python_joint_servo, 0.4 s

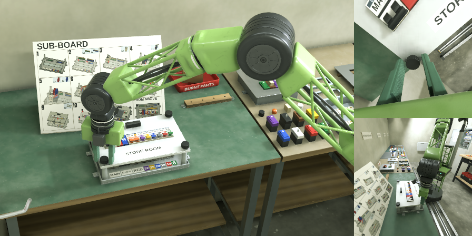R joints -19 46 78 0 56 89, 944 304 81, 0 0 -100, -94 -35 0, 34. Torso joints 566. Base. Camera 176 1213 1165, 40 -68 -61, -84 -54 5
arm.servo_j([-0.331, 0.801, 1.366, 0.003, 0.977, 1.547])
arm.gripper.move(0.034)
torso.move(0.566)
base.move(0.000, 0.000, 0.000)

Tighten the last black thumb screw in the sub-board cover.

arm.servo_j([-0.311, 0.730, 1.392, 0.003, 1.019, 1.528])
arm.gripper.move(0.046)
